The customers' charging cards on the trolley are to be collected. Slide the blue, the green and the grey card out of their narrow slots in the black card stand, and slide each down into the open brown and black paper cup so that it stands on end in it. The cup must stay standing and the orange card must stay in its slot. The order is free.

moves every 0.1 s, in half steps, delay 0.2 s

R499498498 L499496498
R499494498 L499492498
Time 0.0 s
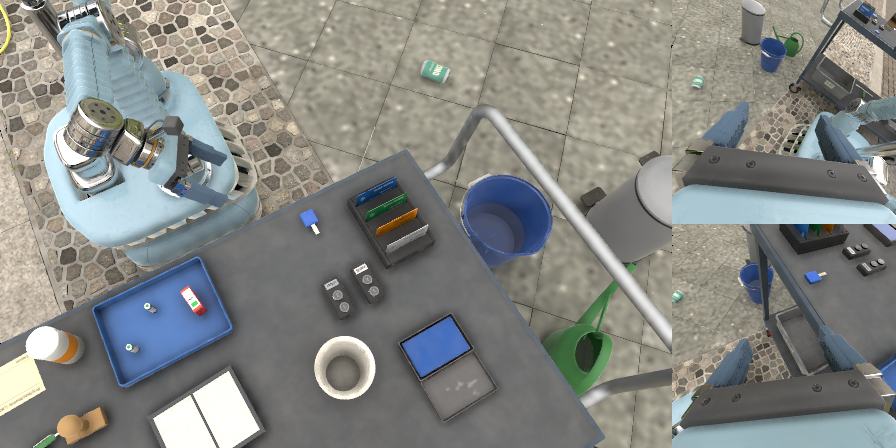C568 R449701356575566494514475404094e380685431 L415701552563553444444482419094e333686521

R499482498e500484500 L499482498e500484500
R499466498e500466500 L501466497e500466500
R501450497e500454500 L499450498e500454500
R501442497e501452497 L500440500e503454501
R500444500e501454497 L500442500e503454501
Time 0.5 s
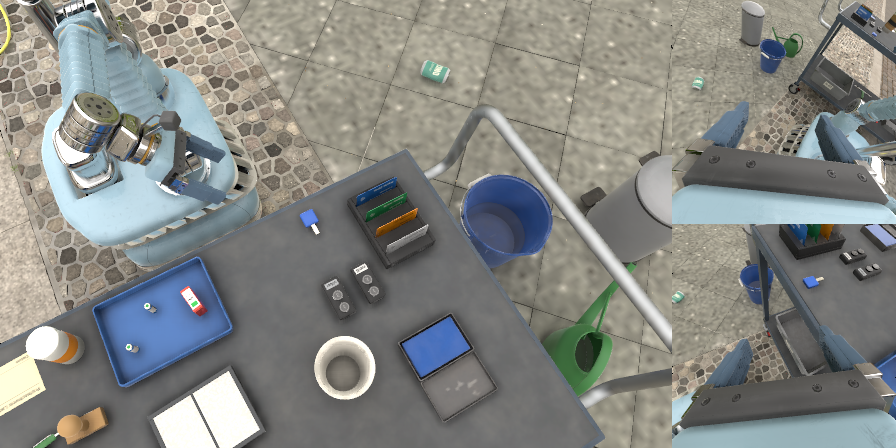C568 R449697356575566494514475404094e380682431 L415696552563553444444482419094e333683521

R500450500e500454500 L501448497e503454501
R499456498e500456500 L499454498e500454500
R499454498e500454500 L499454498e500456500
R499454498e500456500 L499452498e500456500
R499456498e500456500 L499454498e498456501
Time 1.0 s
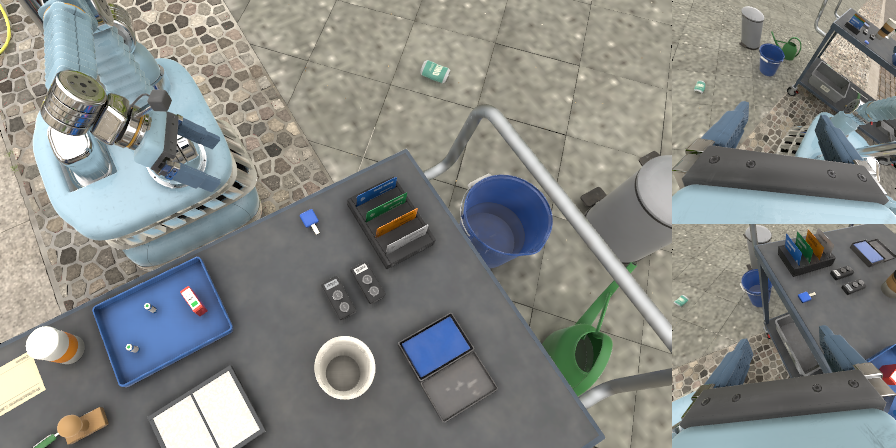C568 R449684356575566494514475404094e380671431 L415684552563553444444482419094e333671522

R499460498e498456501 L499458498e497456499
R499472498e498460504 L499470498e496458498
hold
hold
hold
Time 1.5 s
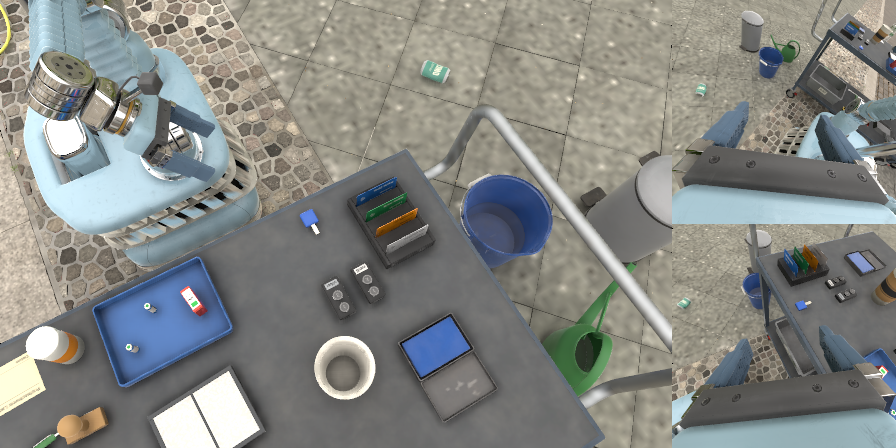C568 R449675356575566494514475404094e380660431 L415675552563553444444482419094e333660521

hold
R501496497
R501496497500500500481
R517502494503496501500
R546508487505492504461
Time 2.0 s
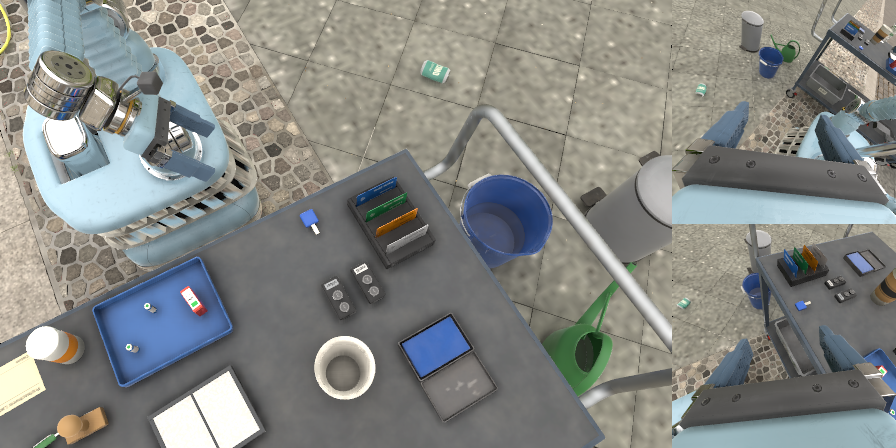C568 R449675356575566494514475404094e380659431 L415675552563553444444482419094e333659521

R575516478507488508500 L501496497
R593520472511484510461
R603522469511482510500
R605522470511482510500
R607522469511482510500
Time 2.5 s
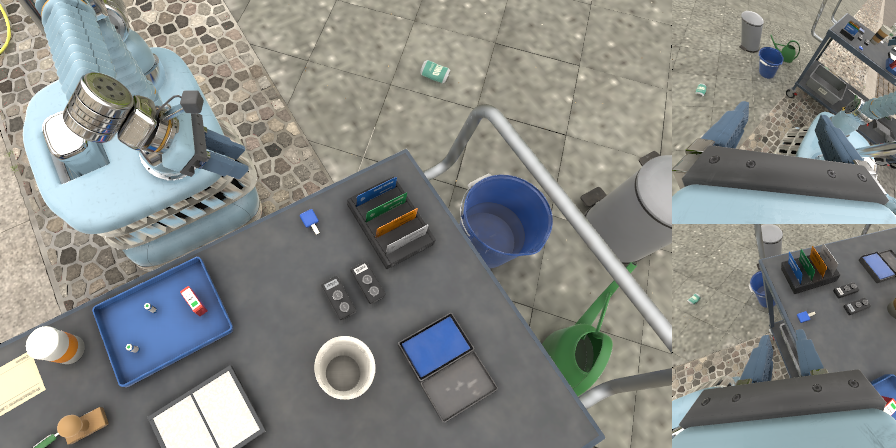C568 R465679352571570505525482405027e386655420 L415675552563553444444482419094e333659521

R607522469511482510500
R607522469511482510500
R605522470511482510500
R596520473510484508500
R582516477509486507500
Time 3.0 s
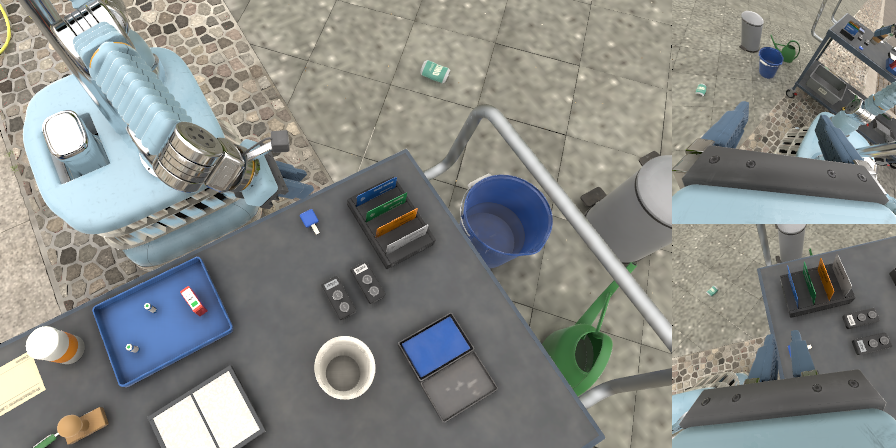C568 R491685344562575522541493409022e403653395 L415675552563553444444482419094e333659521

R554508484505492504500
R524502490503496501500
R505496497
hold
hold
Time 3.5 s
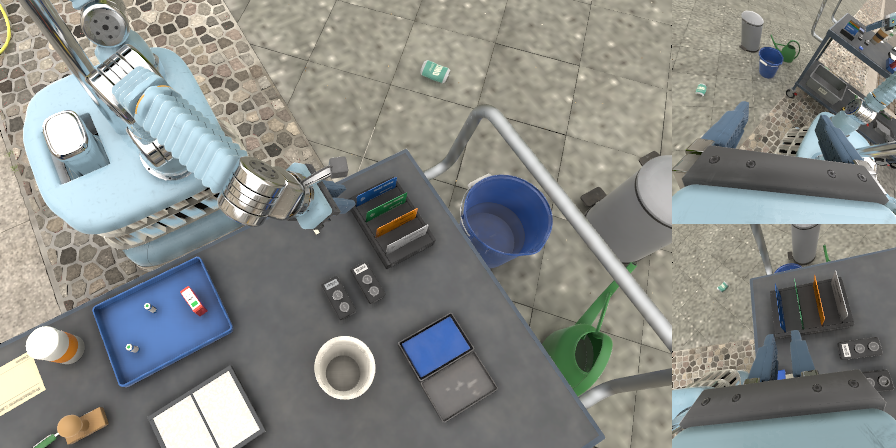C568 R506688340556577531549500413022e417659377 L415675552563554444444482419094e333659521

hold
hold
R497494499
R496492500
hold
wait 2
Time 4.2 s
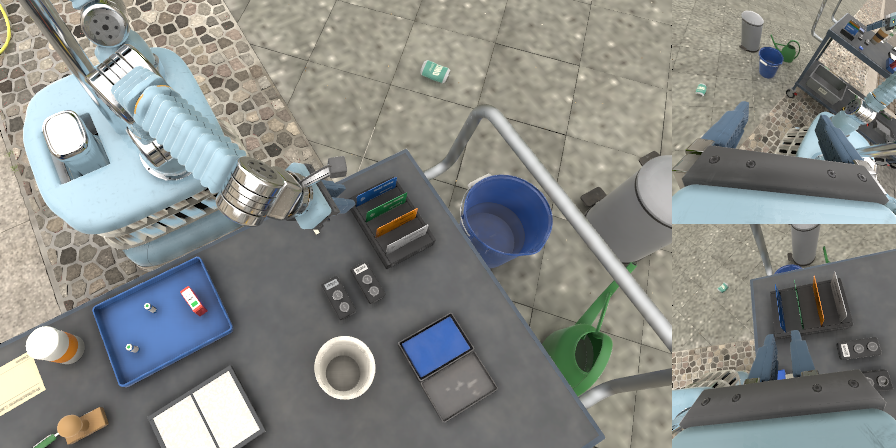C568 R505688340556577531549500413022e417658377 L415675552563554444444482419094e333659521

R508512505
R515526510
R520538514500502500500
R521538515
R523538514
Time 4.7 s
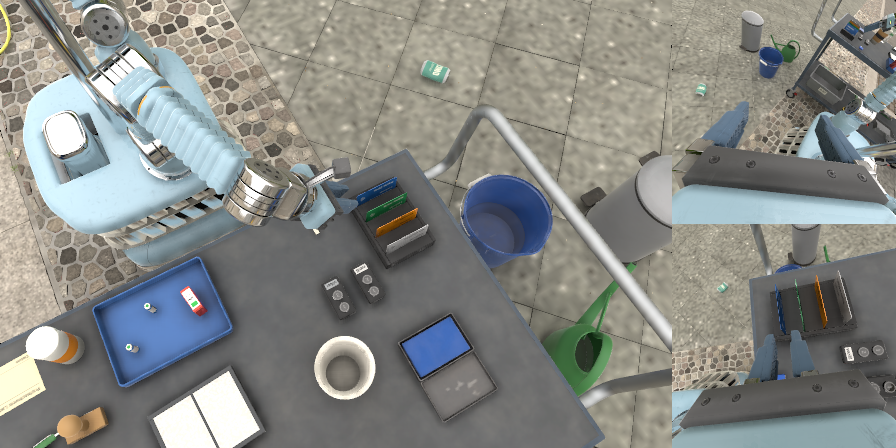C568 R507691341556577531549500413022e417658377 L415675552563554444444482419094e333659521

R522532513
R517522509
R508510505
R501502502
hold
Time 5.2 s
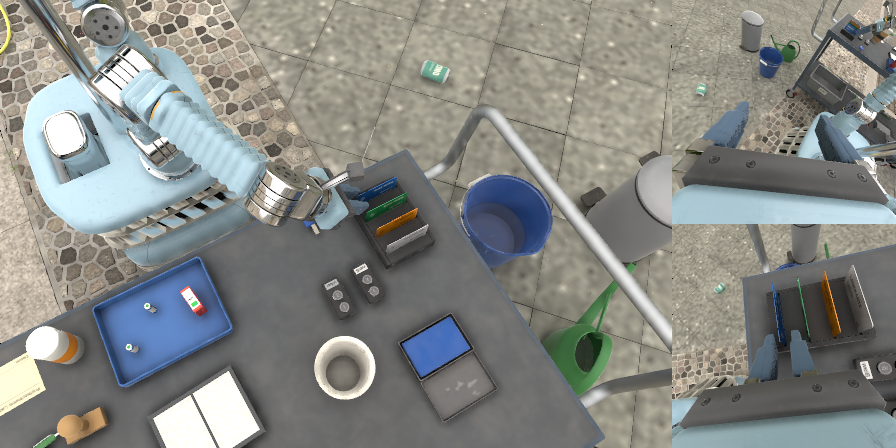C568 R512699344556577531548500412022e418659377 L415675552563554444444482419094e333659521

hold
R499496498500500500478
hold
hold
R498496501
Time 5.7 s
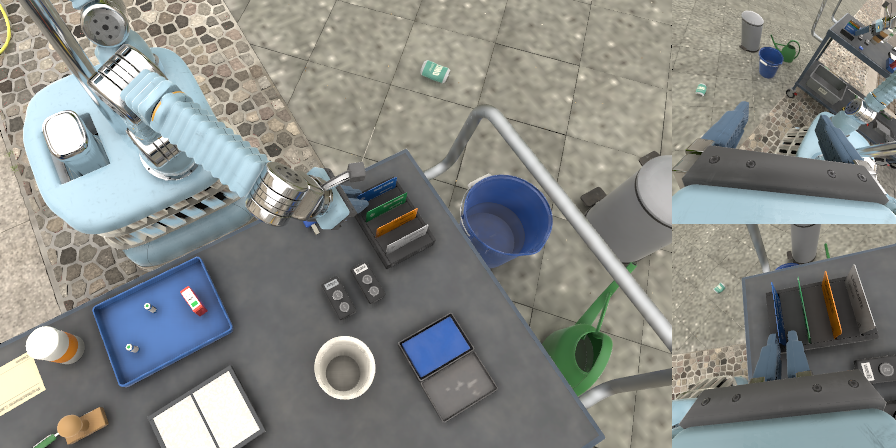C568 R513700345556577531548500412007e418659377 L415675552563554444444482419094e333659521

hold
hold
R497486499
R497474499
R497464499
R497460499497498499500
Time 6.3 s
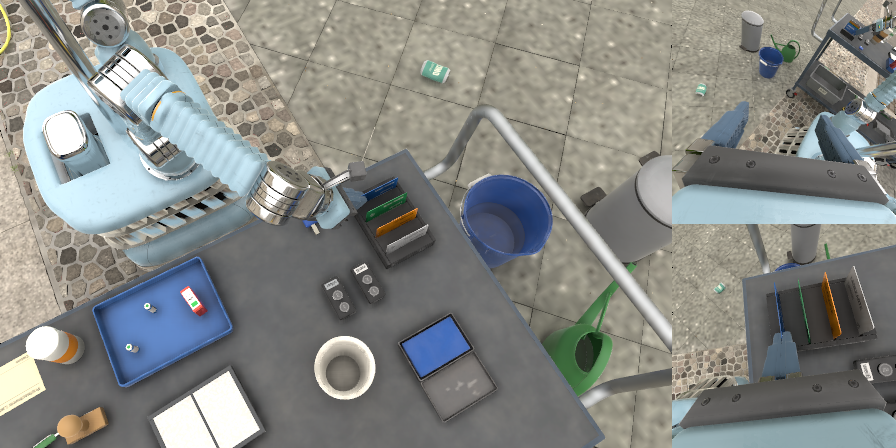C568 R513699345556577531548500412000e418659377 L415675552563554444444482419094e333659521

R490452492486492497500
R485448483474486495500
R481446476465482493500
R484450473463482492500
R485456467464482494500
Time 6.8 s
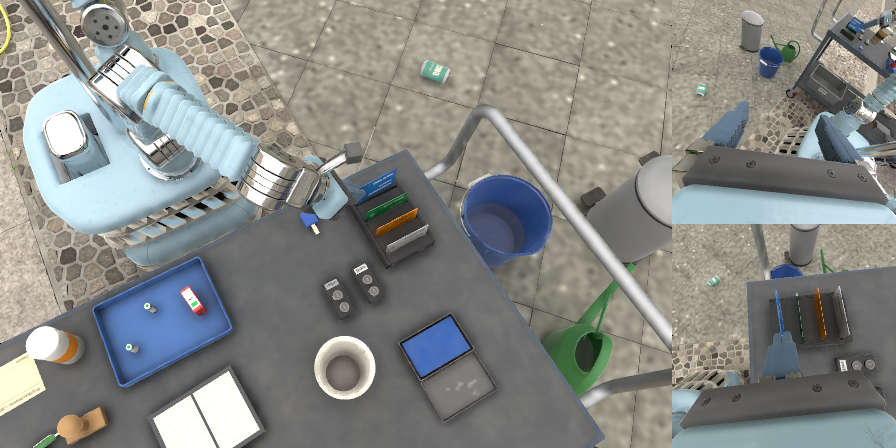C568 R511688342556579525553489416000e418659377 L415675552563554444444482419094e333659521

R486460462465480496500
R487464459463480497500
R488464456463482497500
R488466456464482498500
R488468453462482499500
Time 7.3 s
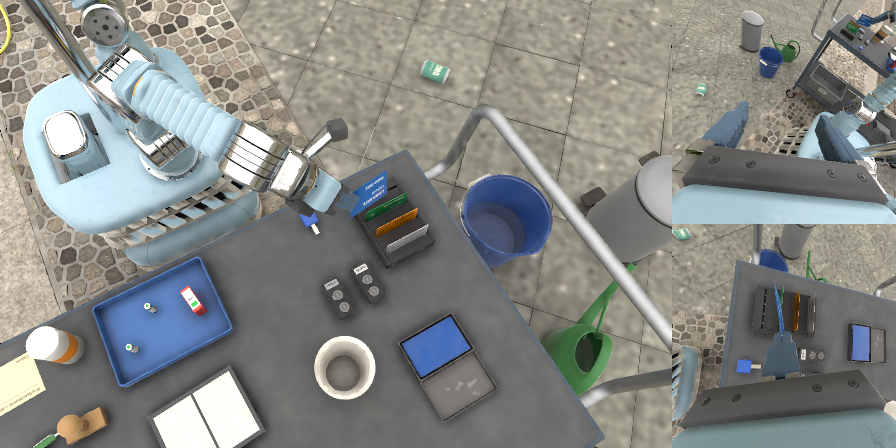C568 R508678334557582509565462434000e418659377 L415675552563554444444482419094e333659521

R490470452463482501500
R492470451463482501500
R492472451464480503500
R490472452463482504500
R489474451463482504500
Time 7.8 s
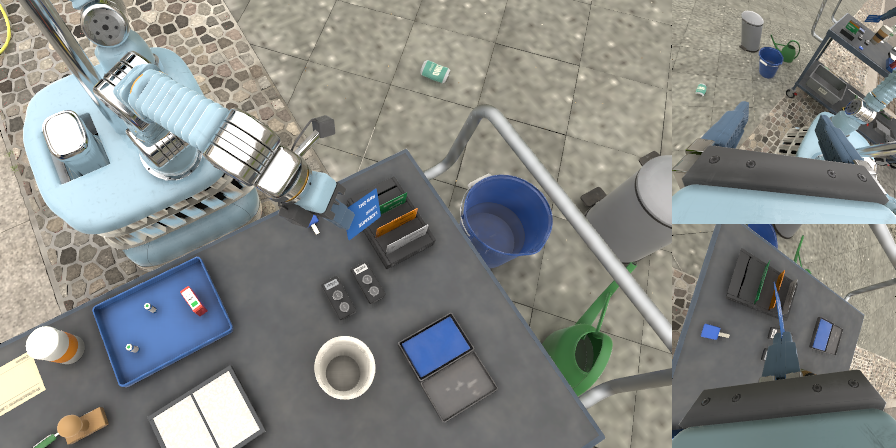C568 R506671322557582492573445460000e420660375 L415675552563554444444482419094e333659521

R491474450463482504500
R491474450462482506500
R491474450462482506500
R490474452463482508500
R489474451463482508500
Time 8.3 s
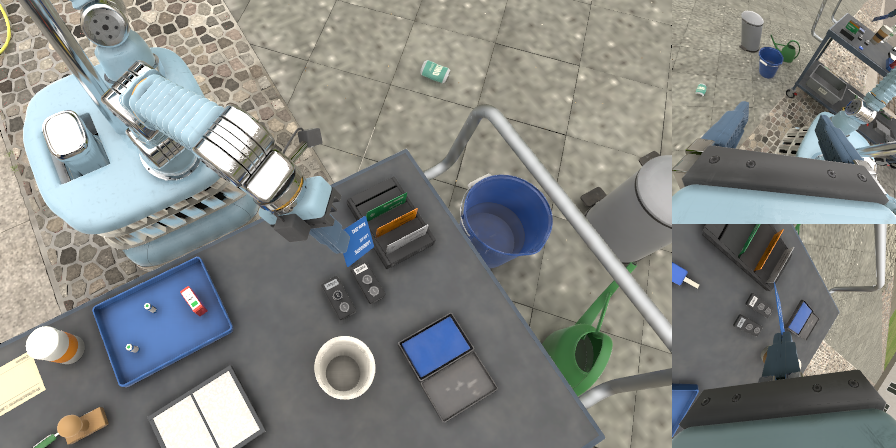C568 R504666310556579475580441491000e423662372 L415675552563554444444482419094e333659521

R492476451464484510500
R491478450464484510500
R492478451464484510500
R491480450463484513500
R493480449463484513500
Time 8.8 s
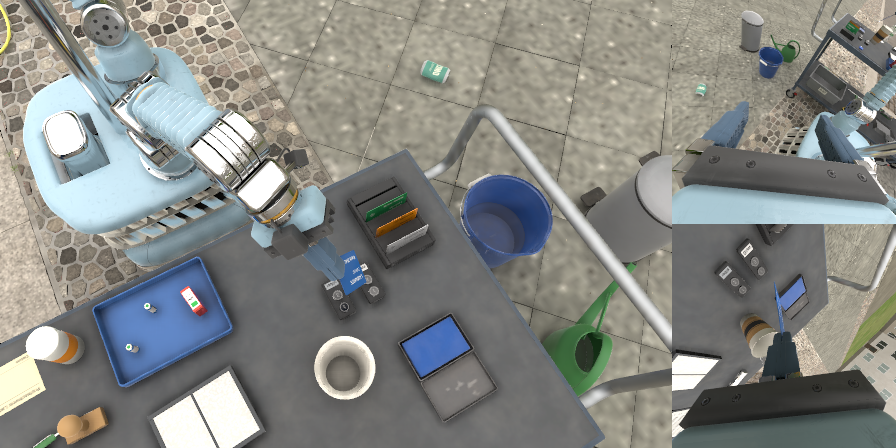C568 R502660298554573459584450521000e426664369 L415675552563554444444482419094e333659521

R493482446463484513500
R496486446463484513500
R496490446464482514500
R497494444465482516500
R498498443467484515500
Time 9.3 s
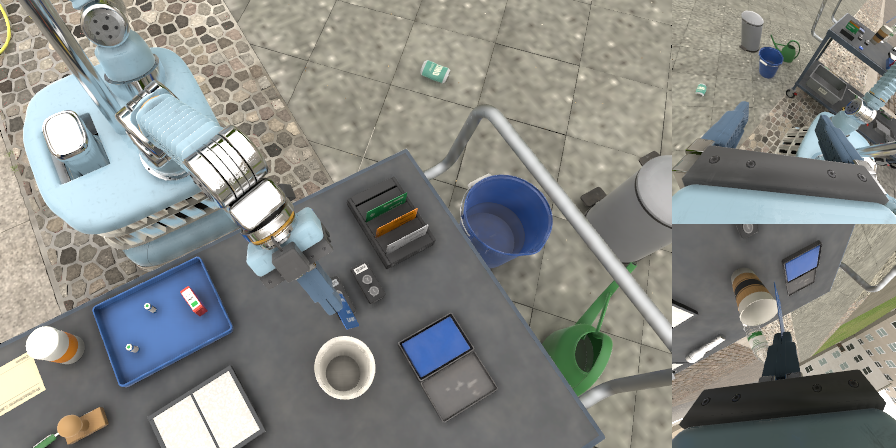C568 R501657285553565445584470546000e428666366 L415674552563554444444482419094e333659521

R500500446472486512500
R501502455476488510500
R500502472
R498498489494498501500
hold
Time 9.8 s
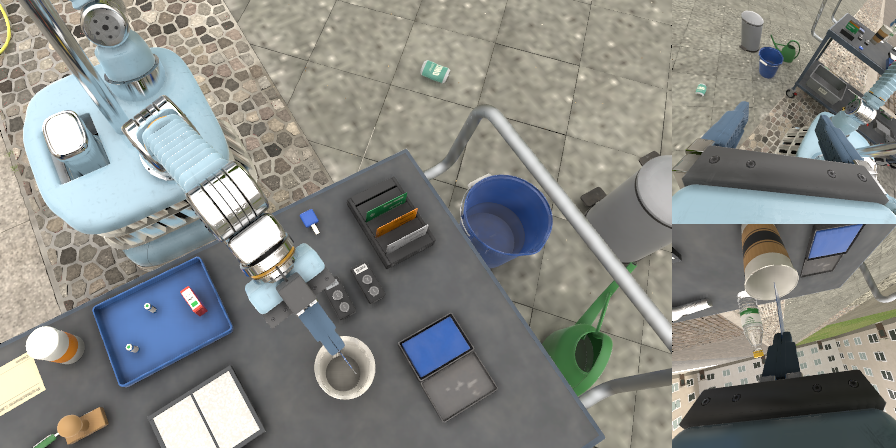C568 R501658272554557438579492561000e429670361 L415674552563554444444482419094e333659521

hold
hold
hold
R501516497504500502500
R502538492509500507500
R504560488512500509500
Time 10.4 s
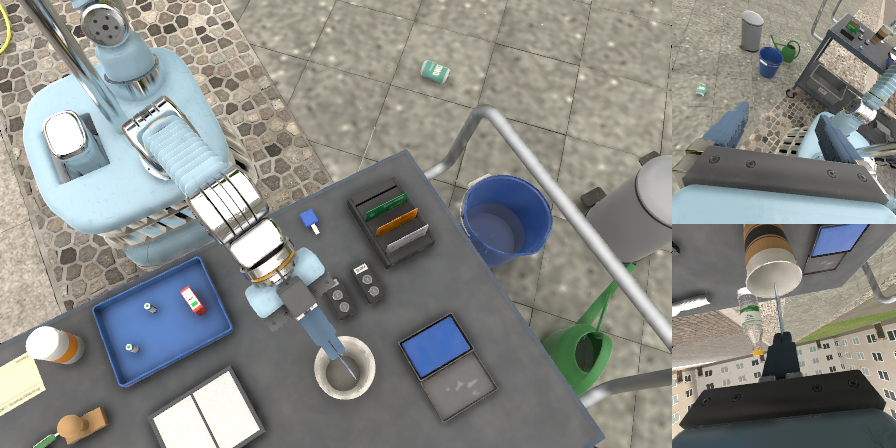C568 R501658272554556437579493561000e429670361 L415674552563554444444482419094e333659521

R505568490513498511500
R505570492513498511500
R505568492513498511500
R505562492513500511500
R503550493512500509500
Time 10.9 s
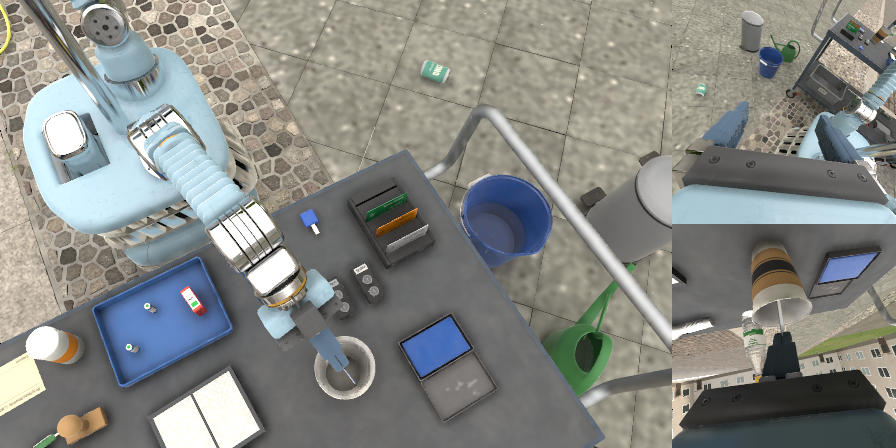C568 R503674269549566444579493561000e431672358 L415674552563554444444482419094e333659521

R501532497
R499514498504498502510
hold
hold
hold
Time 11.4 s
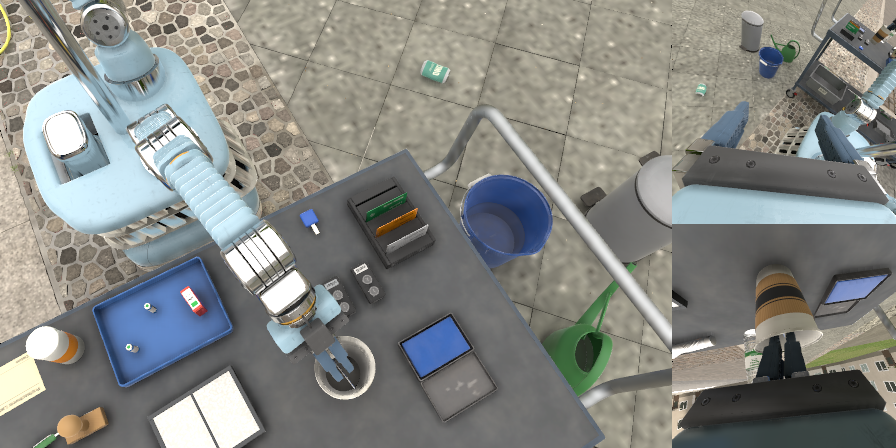C568 R504684268546573449579493561010e433676355 L415674552563554444444482419094e333659521

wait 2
R491476508498500497500
R485456514497502495500
R481444519499506491500
R484448519504510488503
R489462521513514483500
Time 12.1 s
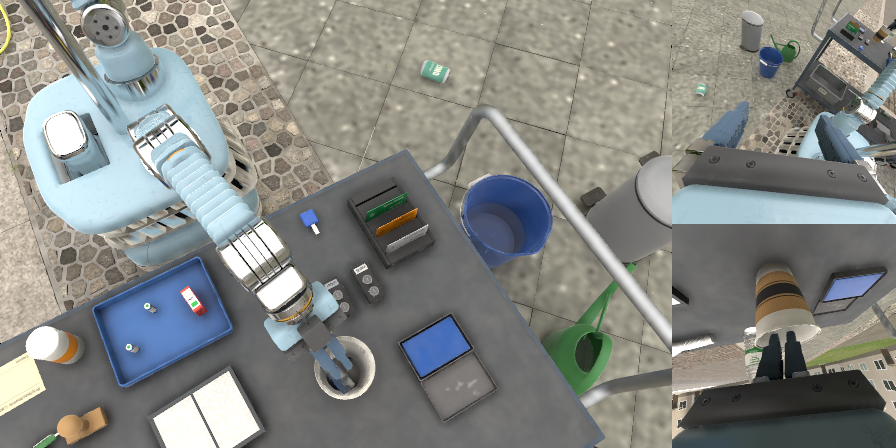C568 R503680269547572448579492561010e432674356 L415674552563554444444482419094e333659521

R493476523520520479500
R497486525526522477500
R500492531530522480500
R500498535534520482500
R501502537535518484504
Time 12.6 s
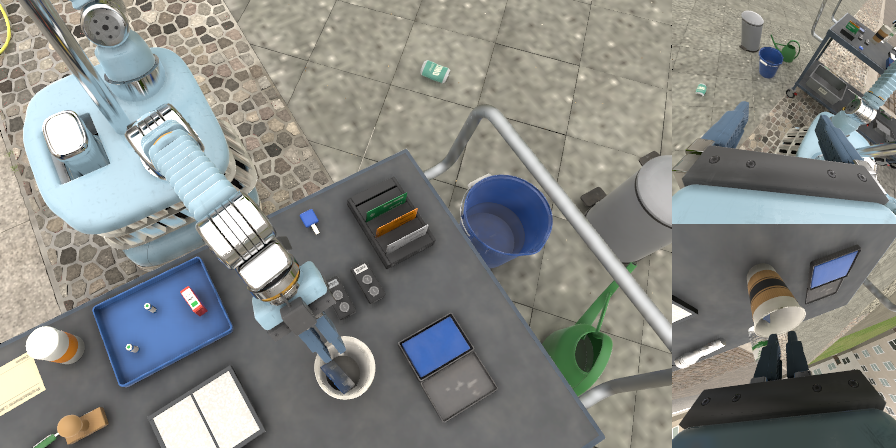C568 R501672274550571450584474548013e430672359 L415674552563554444444482419094e333659521

R502504538535518484500
R503508540536518486504
R505508544537518487500
R505510544536518490500
R505510544536518490500
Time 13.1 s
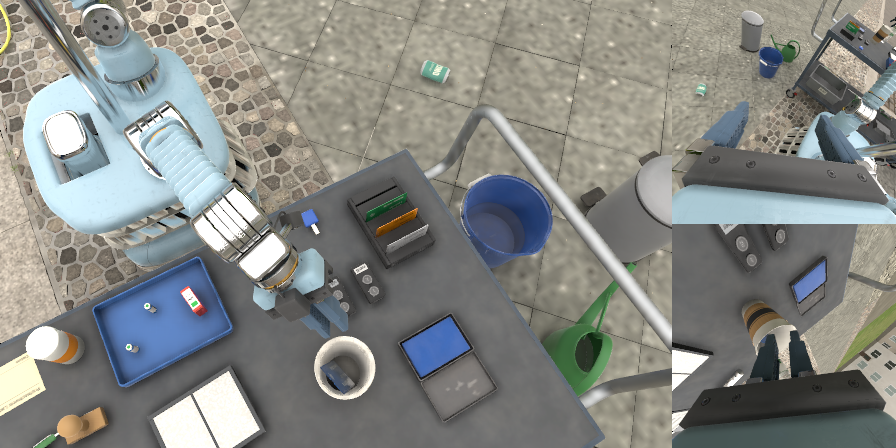C568 R502674283554576463584451523019e430671360 L415674552563554444444482419094e333659521

R504510546537518492503
R504510546537518492500
R504510546538518494500
R504512546538520494500
R506512545536520495500
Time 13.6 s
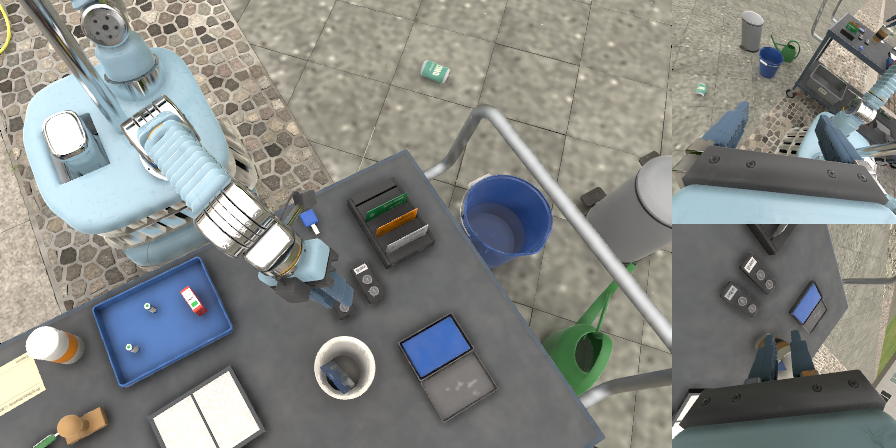C568 R503677294555581479581442493022e429669361 L415674552563554444444482419094e333659521

R504510546537520496500
R504510546537518496500
R504510546537518496500
R504510546537520496500
R503508547538520498500
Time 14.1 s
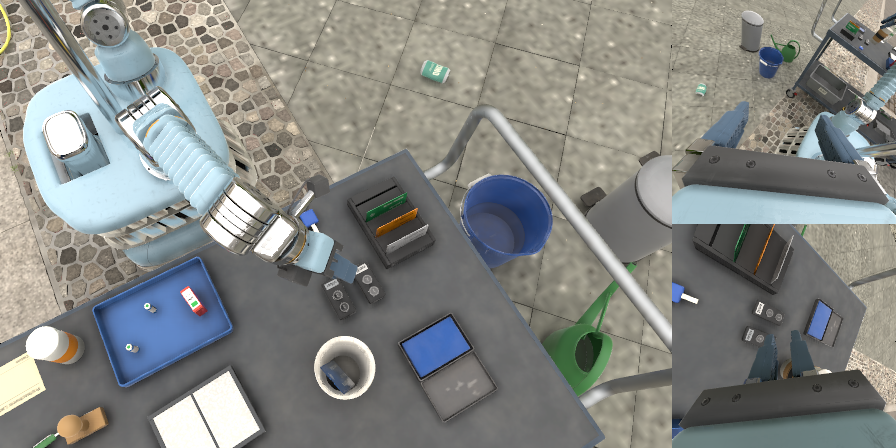C568 R505681306557582496575447461022e427667364 L415674552563554444444482419094e333659521

R502508546537520499500
R503508545536520502500
R503506545536520502500
R504506546539520502500
R503506545539520502500
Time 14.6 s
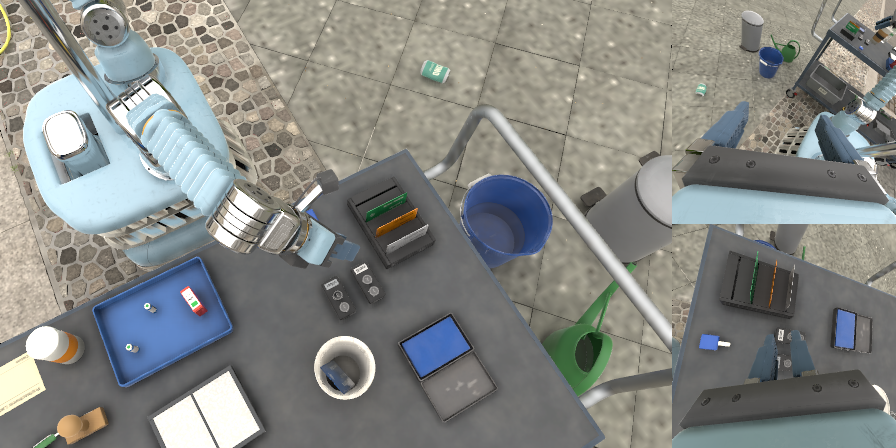C568 R507684317559580512565462434022e424664367 L415675552563554444444482419094e333659521

R503506545537518503500
R502508543535518504500
R503506536531516505500
R501504529525512503500
R501500518515506502500
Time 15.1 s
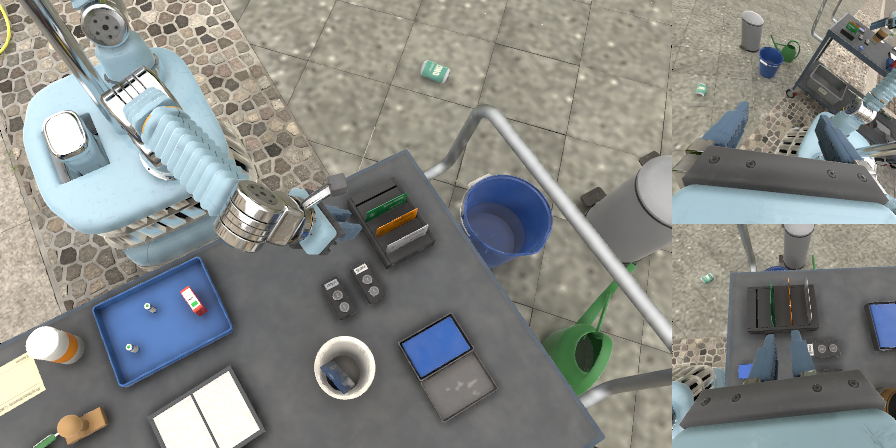C568 R508686327560576526554486417022e422662370 L415675552563554444444482419094e333659521

hold
hold
R497498499500500500500
hold
R501504502
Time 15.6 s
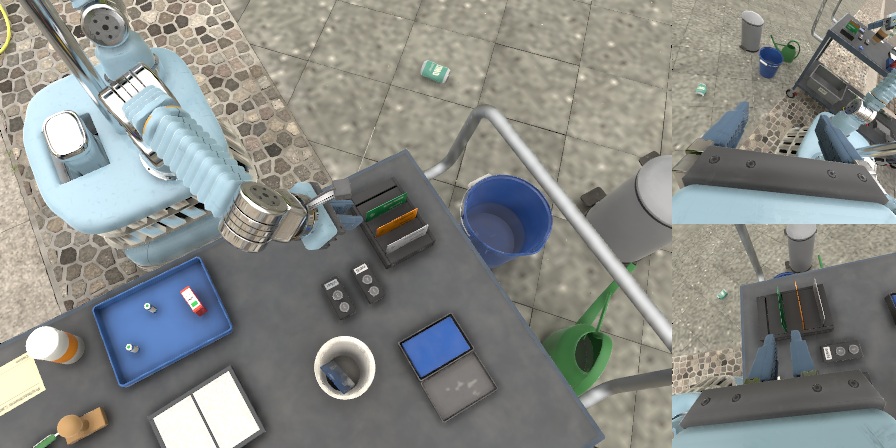C568 R509687332560573533548500412022e422662371 L415675552563554444444482419094e333659521

R511518507
R521532511
R525540515
R526540517
R525536515
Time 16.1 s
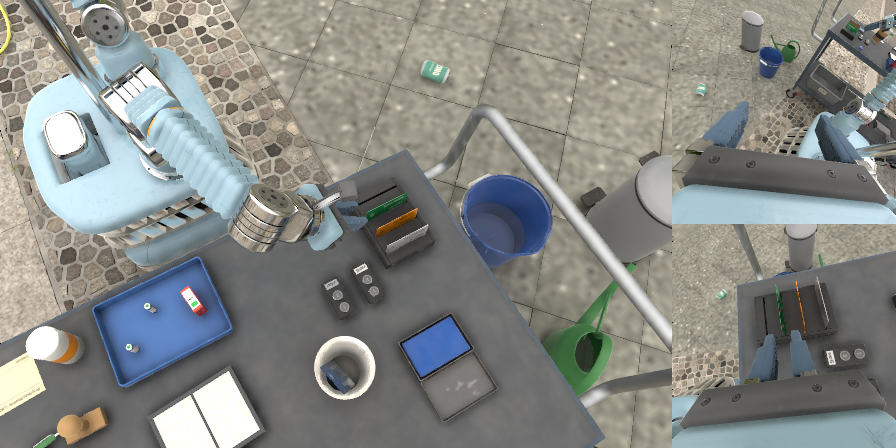C568 R512692334560573533548500412022e422662371 L415675552563554444444482419094e333659521

R522526513
R514516508
hold
R500498500
hold
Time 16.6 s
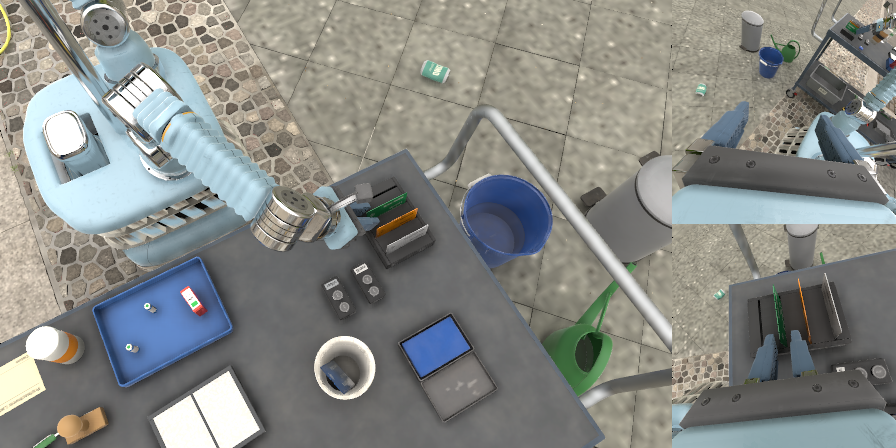C568 R517700337560573533548500412022e423662371 L415675552563554444444482419094e333659521

R498496501500500500478
hold
hold
hold
hold
hold
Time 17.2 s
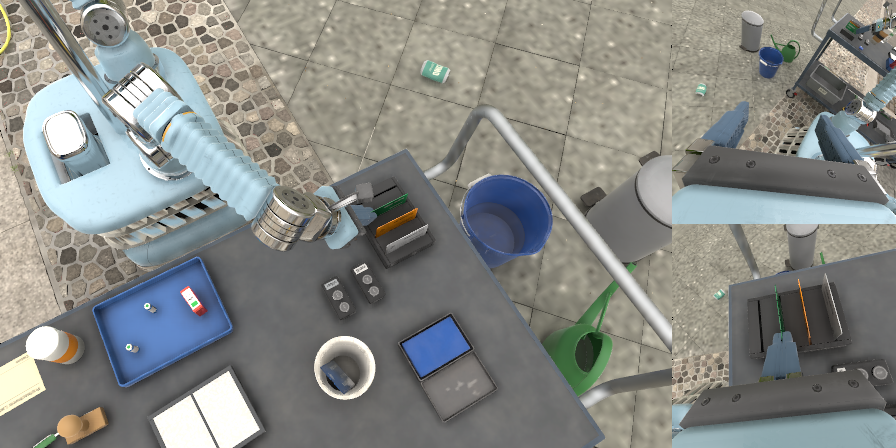C568 R517700337560573533548500412000e423662371 L415675552563554444444482419094e333659521

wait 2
R499486498
R499476498
R497466499
R497460499497498499500
R490452492485492498500
R484446484472486496500
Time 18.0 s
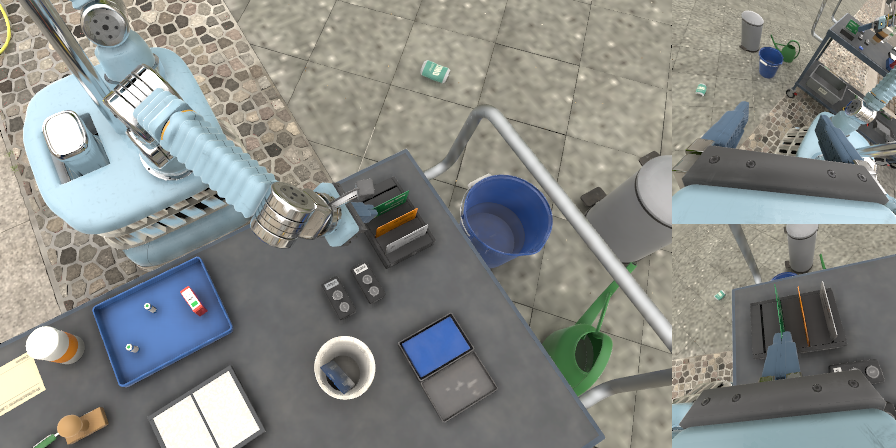C568 R517695337560573533548500412000e423663371 L415675552563554444444482419094e333659521

R479446477465482496500
R480450475463482497500
R481456472463482497500
R482458469463482497500
R484462465464482498500
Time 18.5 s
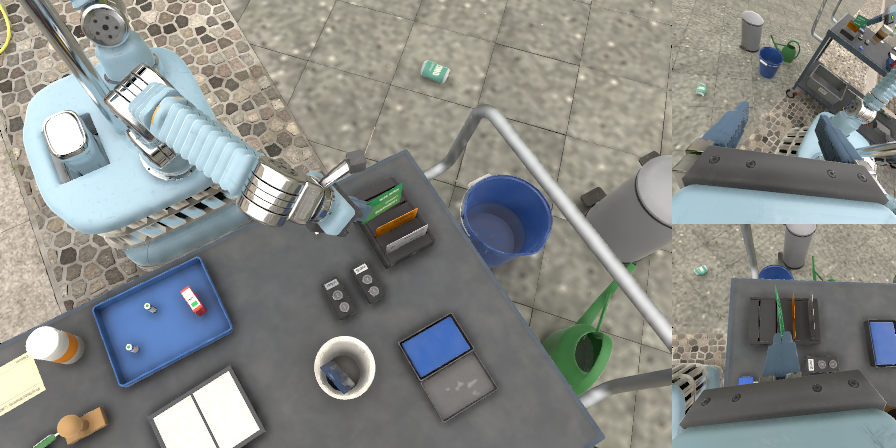C568 R514684332558579521558477422000e424662371 L415675552563554444444482419094e333659521

R485466463462482499500
R485470463462480499500
R485470463462480499500
R485470460462482499500
R485472460463482501500
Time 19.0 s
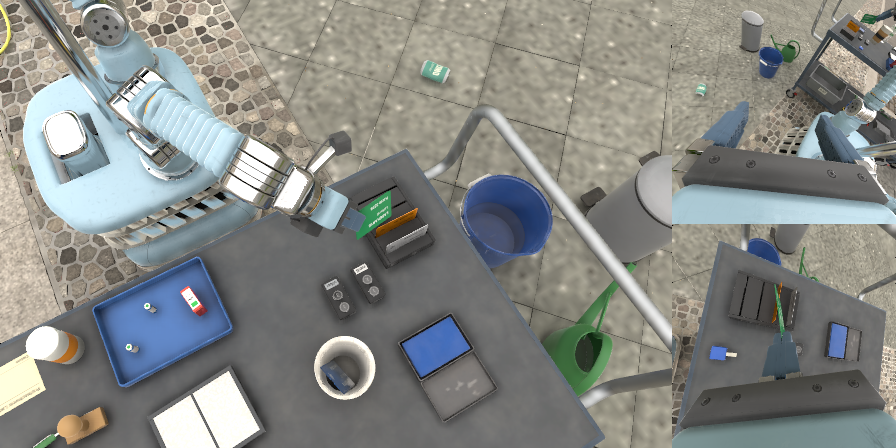C568 R510676324557582504569455444000e425663370 L415675552563554444444482419094e333659521

R485472460463482501500
R487474459463482504500
R486474457463482504500
R488476456463482504500
R486474457461482505500
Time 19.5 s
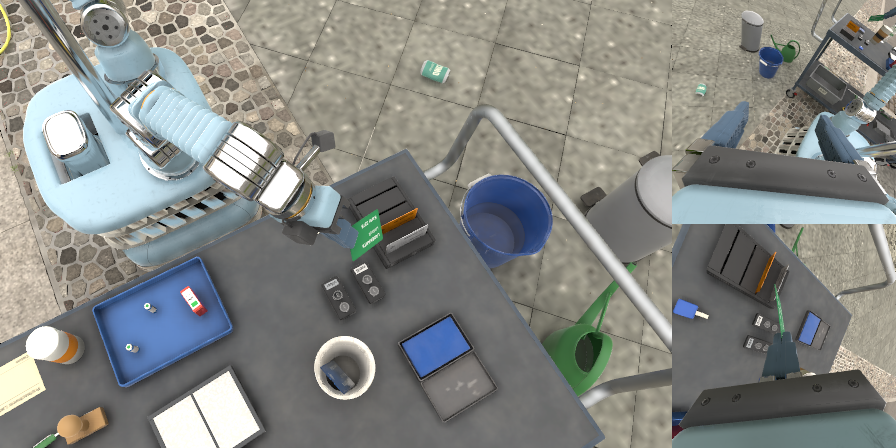C568 R507669314557581487577442472000e426664369 L415675552563554444444482419094e333659521

R487474459462482506500
R489474458463482508500
R488476456463484508500
R488476456463484508500
R488476456463484508500
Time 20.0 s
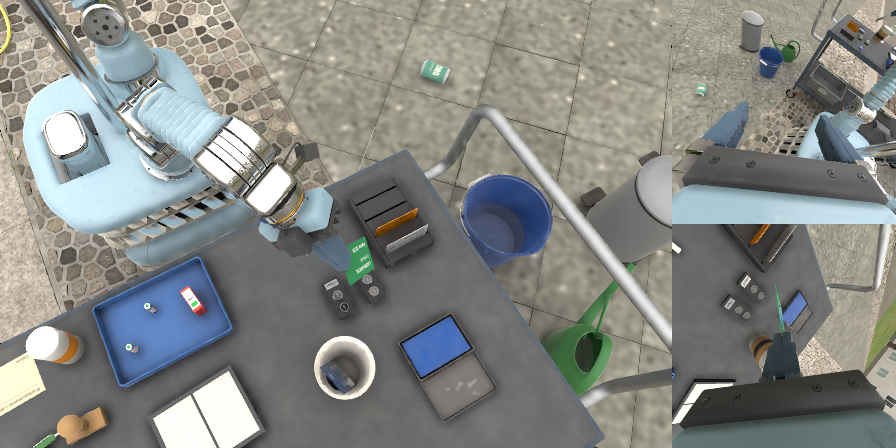C568 R504664303556578470582443504000e427665367 L415675552563554444444482419094e333659521

R489478455462484511500
R489478455463484513500
R491480454463482513500
R490482452463484513500
R492486451463484513500
